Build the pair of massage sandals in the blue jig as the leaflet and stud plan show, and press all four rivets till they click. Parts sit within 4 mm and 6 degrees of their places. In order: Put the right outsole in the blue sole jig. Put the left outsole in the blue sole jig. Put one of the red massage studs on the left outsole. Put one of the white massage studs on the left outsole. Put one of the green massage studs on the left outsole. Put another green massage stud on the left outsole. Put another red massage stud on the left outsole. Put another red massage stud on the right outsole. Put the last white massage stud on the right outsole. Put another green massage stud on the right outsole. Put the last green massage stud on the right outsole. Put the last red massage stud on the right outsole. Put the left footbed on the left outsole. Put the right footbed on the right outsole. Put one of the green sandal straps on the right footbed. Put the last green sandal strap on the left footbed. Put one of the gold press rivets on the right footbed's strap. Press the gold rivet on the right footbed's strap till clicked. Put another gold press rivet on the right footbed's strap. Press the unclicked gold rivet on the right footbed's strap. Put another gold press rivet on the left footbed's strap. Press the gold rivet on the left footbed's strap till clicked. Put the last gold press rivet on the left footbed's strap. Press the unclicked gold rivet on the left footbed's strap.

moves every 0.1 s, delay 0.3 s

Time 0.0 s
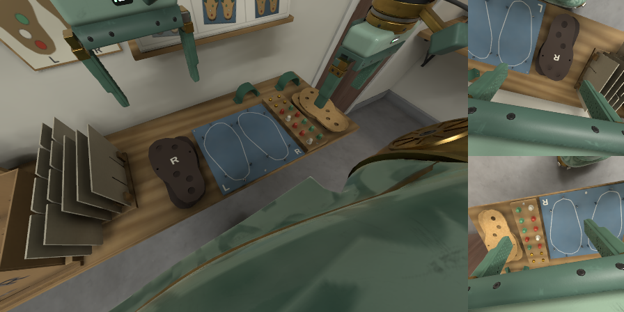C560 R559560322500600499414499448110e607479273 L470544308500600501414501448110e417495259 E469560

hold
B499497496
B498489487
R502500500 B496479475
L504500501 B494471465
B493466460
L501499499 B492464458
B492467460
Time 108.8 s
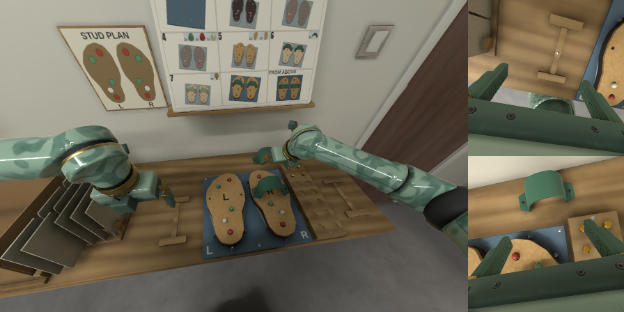C543 R541611363489583554598500520110e601569287 L445596303499599515599499514110e377535273 E500543

hold
R500500500
hold
R500501502
R499507510500499501500
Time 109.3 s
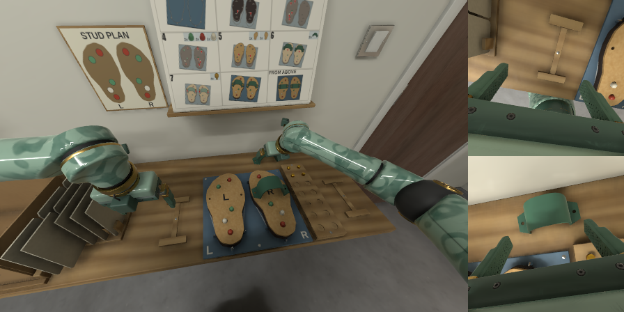C543 R539614372489583555598500520110e596569290 L445596303499599515599499514110e377535273 E500543

R498515519501499501500
R497520521
R498521517
R499520512
R499517508
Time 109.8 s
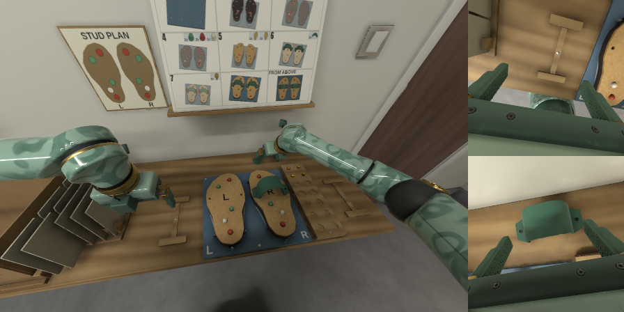C543 R538621379488582555598501521110e591571291 L445596303499599515599499514110e377535273 E500543

R499510504
hold
hold
R500499500500499500500
hold
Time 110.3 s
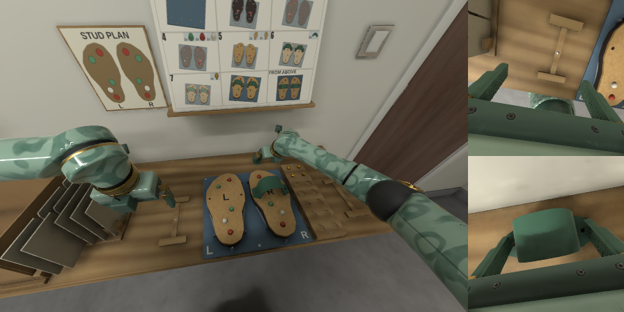C543 R538628383488582555598501521110e586573293 L445596303499599515599499514110e377535273 E500543

hold
R500499499500500500460
R500499499500500500460
R500500500500500500460
R500500500500500500490
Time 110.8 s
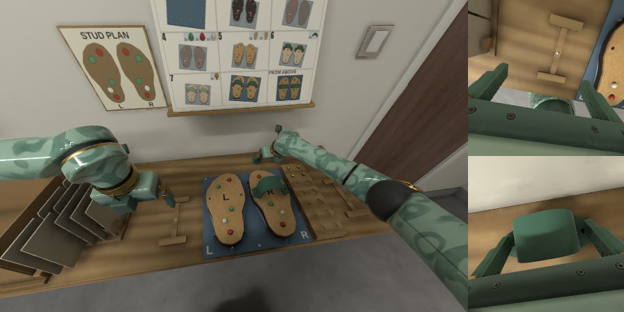C543 R538628383487582555598501522099e586573293 L445596303499599515599499514110e377535273 E500543

R500497498500500500490
R501483491500500501490
R501469483
R496465473
R487470466
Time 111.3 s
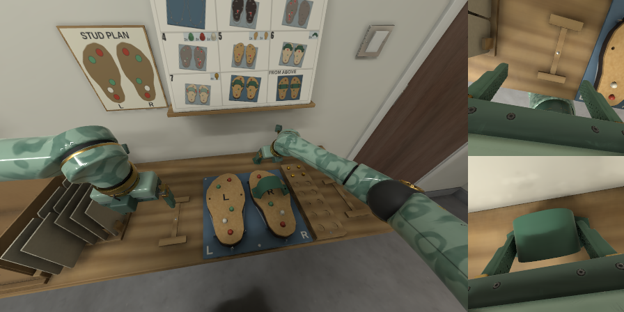C543 R538625381487582555598501521088e588573292 L445596303499599515599499514110e377535273 E500543

R475483464499501499500
R465494463499502499500
R461499462
R461500462500501500500
R460500462500502500500
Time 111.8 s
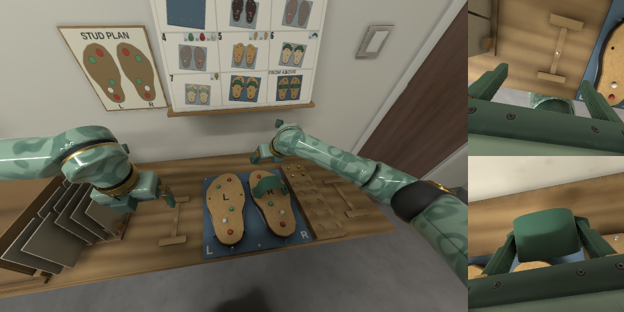C543 R528613364488582556598501520088e594571290 L445596303499599515599499514110e377535273 E500543

R460500462
R461500462499501500500
R462500462499501500500
R464500465500501499500e468510502
R468500468500501499500
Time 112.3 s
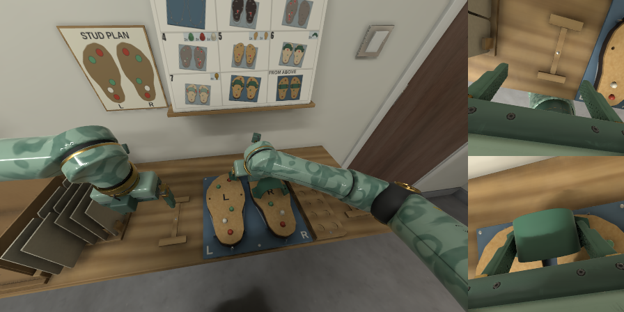C543 R507612343489582556599502517088e583575293 L445596303499599515599499514110e377535273 E500543

R478504472500501500500
R489508478
R496506488
hold
hold
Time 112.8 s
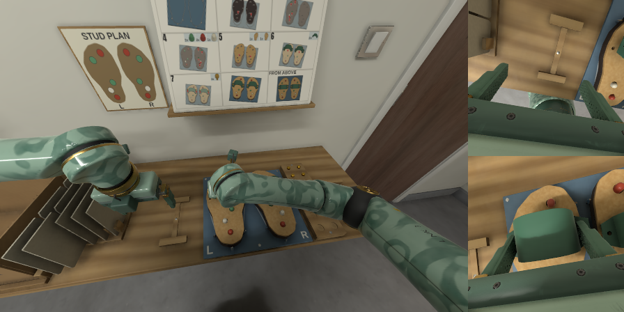C543 R492614327490582556599501515088e570580293 L445596303499599515599499514110e377535273 E500543

hold
R500503500
R499506501
R499506501
R500505500
R501503499
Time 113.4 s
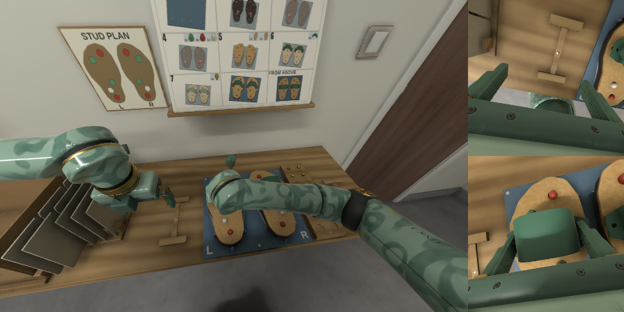C543 R492616326490582556599501515088e570581292 L445596303499599515599499514110e377535273 E500543

hold
R500500500
hold
R500500499500500500522
hold
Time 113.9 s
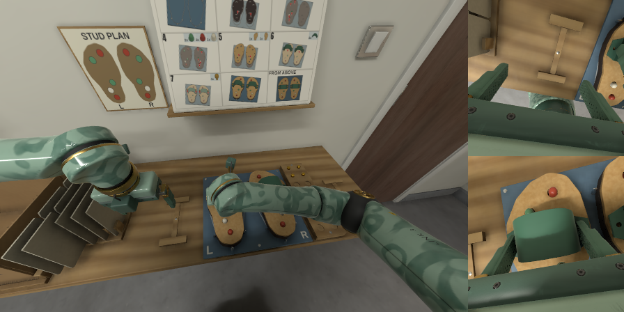C543 R492618327490582556599501515088e570582292 L445596303499599515599499514110e377535273 E500543

hold
R500499500
R500497499
R501486492
R502475484
R503470481
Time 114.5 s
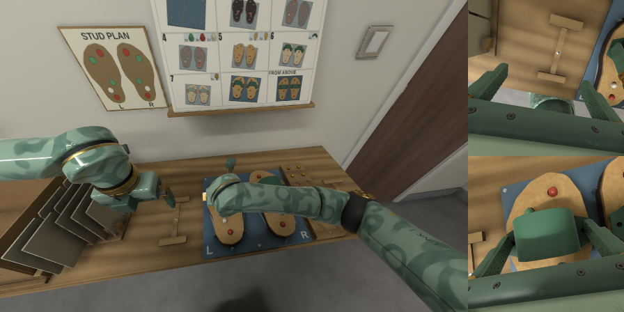C543 R492618327490582556599501515110e570582292 L445596303499599515599499514110e377535273 E500543

R503470481
R502475484
R501480487e495490506
R501488493
hold
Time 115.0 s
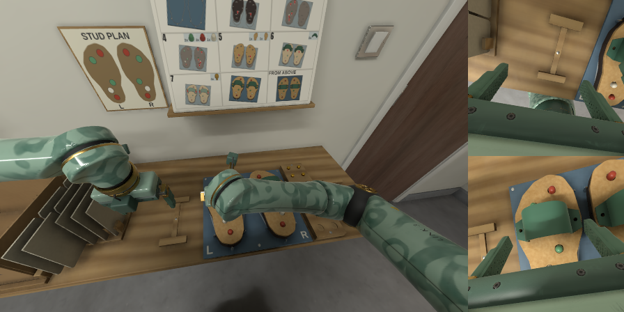C543 R493604318490582556599502515110e569577295 L445596303499599515599499514110e377535273 E500543

hold
hold
R518501507498509501460
R537503515495517502460
R547504519493521503460e531493497
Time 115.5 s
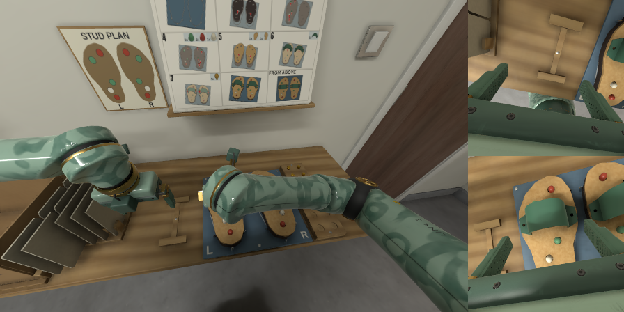C543 R494600316490582556599501515110e568575296 L445596303499599515599499514110e377535273 E500543

R550504521493524503460e533492496
R551505521493525502466e532491495
R551505521492525502500e531491493
R551504521492525503500e529491492
R551504520493525503500e527491492
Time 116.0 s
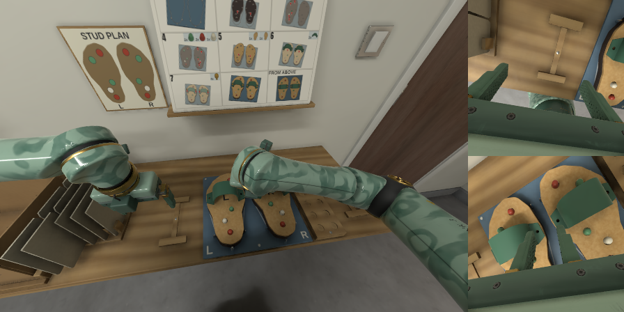C543 R518603326507589546596505474028e585571294 L445596303499599515599499514110e377535273 E500543

R551504520493524503500e524491492
R550504520493524503500e520492492
R548505520493524503500e515493494
R544507522493522502500e508496496
R529517526496515501500
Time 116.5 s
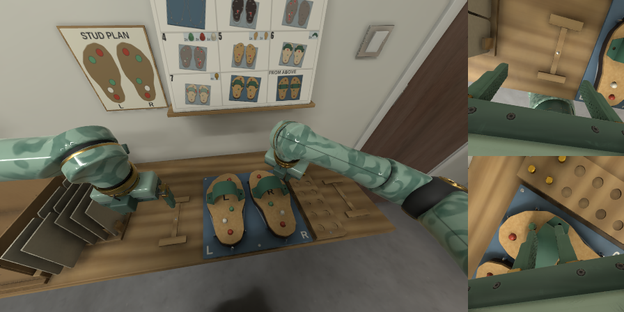C543 R547606338519595525574503432028e599567289 L445596303499599515599499514110e377535273 E500543

R513526527498508501500
R503528521500503500500
R499523512
R498512505
R498504501
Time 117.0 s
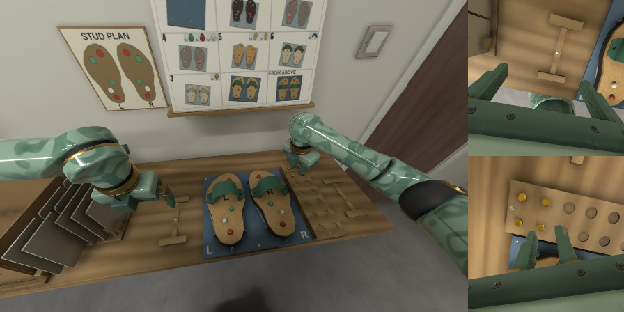C543 R560617351521597512554498416028e596570289 L445596303499599515599499514110e377535273 E500543

hold
hold
R499503499
R499507499
R499508499
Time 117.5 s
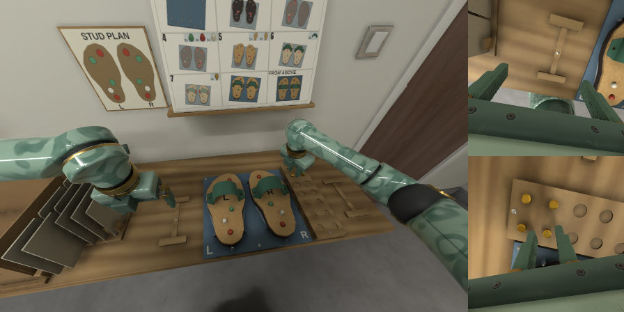C543 R560621353522597513554499416028e594572289 L445596303499599515599499514110e377535273 E500543

R499507500
R499504500
hold
R500500499
hold
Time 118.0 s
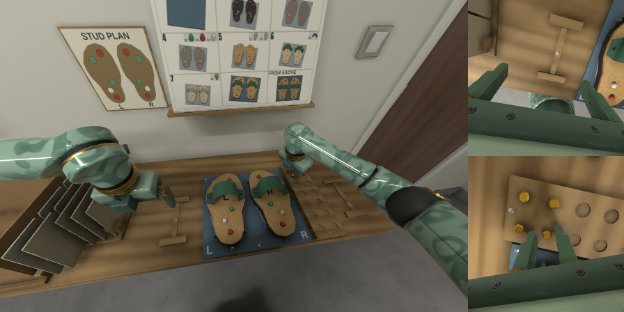C543 R560624353522597513554499416028e594574289 L445596303499599515599499514110e377535273 E500543

hold
R500499499
R501499499
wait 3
R500499499500500501472
hold
